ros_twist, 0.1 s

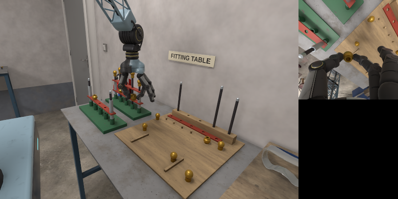R 565 403 199, 3 -3 -100, 76 -64 4, 25, tips 0 -26 175, 30 95 176, 0 22 178, -30 95 176. Camera 219 -256 466, 52 78 -36, 84 -54 4

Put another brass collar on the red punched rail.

twist: {linear: {x: -0.051, y: 0.216, z: 0.039}, angular: {x: 0.02, y: -0.04, z: 0.07}}
gripper: {position: 0.010}
thumb: {thumb_x: 0.000, thumb_y: 0.000, thumb_z: 0.000}
index: {index_x: 0.000, index_y: 0.000, index_z: 0.000}
middle: {middle_x: 0.000, middle_y: 0.000, middle_z: 0.000}
ring: {ring_x: 0.000, ring_y: 0.000, ring_z: 0.000}
